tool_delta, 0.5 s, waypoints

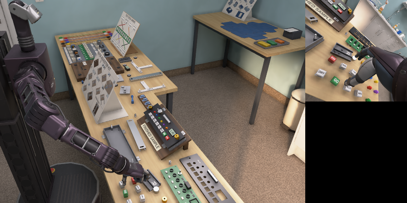R -73 857 723, -3 100 2, 94 2 34, 72, tips 13 -3 104, 20 82 106, 5 82 105, -8 34 56, -18 33 50. Base. Camera 1707, 0 55 83, 100 0 0

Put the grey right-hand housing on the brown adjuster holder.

R558577482498497471501t500500500m500500500r500500500l500500499 B500500500
